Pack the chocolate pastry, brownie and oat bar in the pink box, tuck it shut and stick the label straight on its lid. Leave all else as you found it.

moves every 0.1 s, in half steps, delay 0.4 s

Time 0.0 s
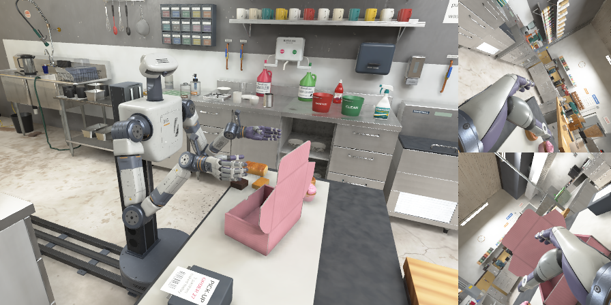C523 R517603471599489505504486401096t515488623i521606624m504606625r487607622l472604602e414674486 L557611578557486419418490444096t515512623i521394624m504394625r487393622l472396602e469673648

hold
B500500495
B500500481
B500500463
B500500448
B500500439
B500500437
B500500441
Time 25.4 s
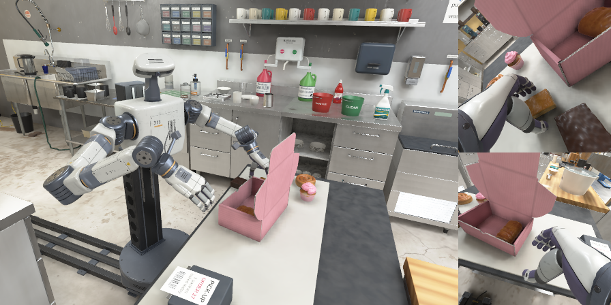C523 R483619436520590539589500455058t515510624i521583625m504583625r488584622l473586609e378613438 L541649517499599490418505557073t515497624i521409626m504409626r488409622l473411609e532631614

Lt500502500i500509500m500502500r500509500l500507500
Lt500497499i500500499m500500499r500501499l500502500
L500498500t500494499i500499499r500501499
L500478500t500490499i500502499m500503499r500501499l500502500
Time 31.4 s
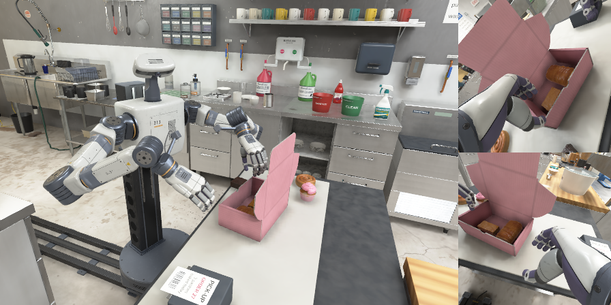C523 R483619436520590539589500455058t515510624i521583625m504583625r488584622l473586609e378613438 L526621492513599490458515589052t515487624i521420626m504420626r487419622l473417610e535616587

L480502539502538489500
L482504540502538489500
L480508539503538488500
L480514539503538488500
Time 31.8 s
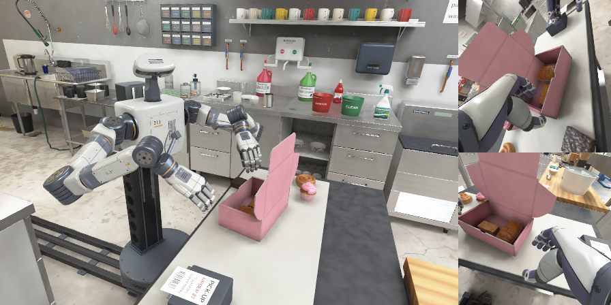C523 R483619436520590539589500455058t515510624i521583625m504583625r488584622l473586609e378613438 L522621498518598488481516597052t515487624i521420626m504420626r487419622l473417610e536617595

L480520539504538490500
L482522540504536490500
L483524539503536488500
L480526539503538488500
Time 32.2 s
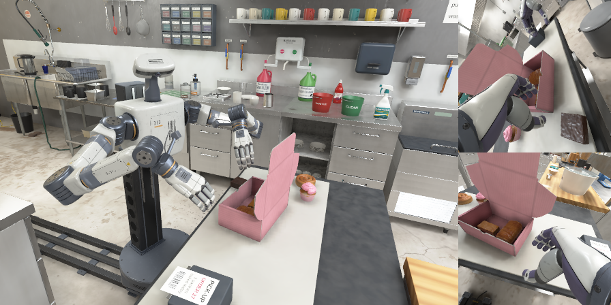C523 R483619436520590539589500455058t515510624i521583625m504583625r488584622l473586609e378613438 L518622506523596484509514599052t515487624i521420626m504420626r487419622l473417610e537616605

L480526539502538489500
L482524536502536489500
L485520531501530491500
L491514522501522494500
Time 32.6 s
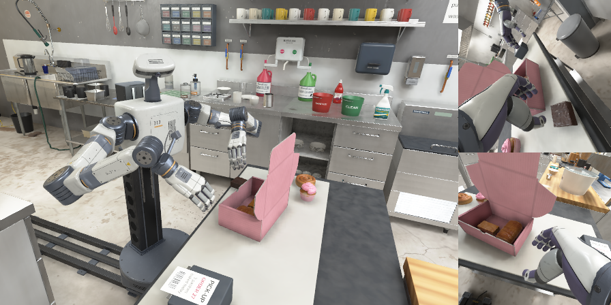C523 R483619436520590539589500455058t515510624i521583625m504583625r488584622l473586609e378613438 L515626514526594479535511593052t515487624i521420626m504420626r487419622l473417610e537618614

L494508513502512497500
L498504503
hold
hold
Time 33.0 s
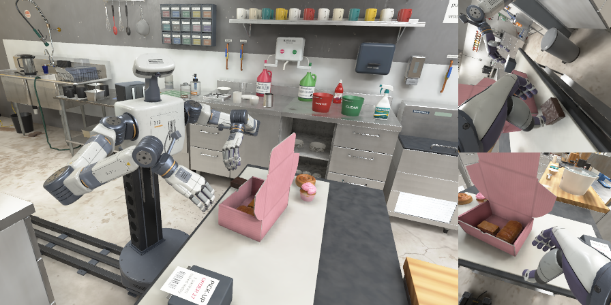C523 R483619436520590539589500455058t515510624i521583625m504583625r488584622l473586609e378613438 L511631521527593474557506582052t515487624i521420626m504420626r487419622l473417610e535619623

hold
L505516496500498500500t500512500i500488500m500488500r500489500l500490498
L509536489t500519500i500482500m500481500r500483500l499484496
L515552483500496500500r500485499
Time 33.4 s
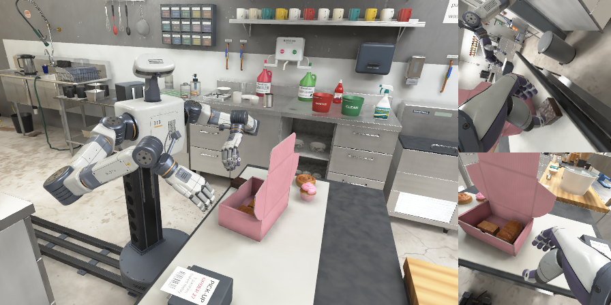C523 R483619436520590539589500455058t515510624i521583625m504583625r488584622l473586609e378613438 L511632522527593474559505580052t515487624i521420626m504420626r487419622l473417610e535620624

L516558482500496500500i500492499r500492499
L515552483500496500500l500498499
L512544489
L511534490
L507528493
